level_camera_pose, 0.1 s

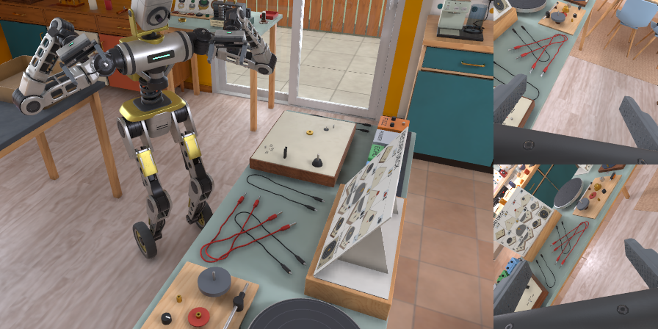R -513 516 1268, 57 43 -70, -81 43 -40, 110. L -84 561 1461, -16 51 -84, -98 3 21, 110. Base. Camera 948, -1 58 82, 100 1 0
R372629567557543430419543460110 L479640615484551416402503521110 B500500500

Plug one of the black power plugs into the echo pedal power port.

L479640616484551416402503521110 B502500495
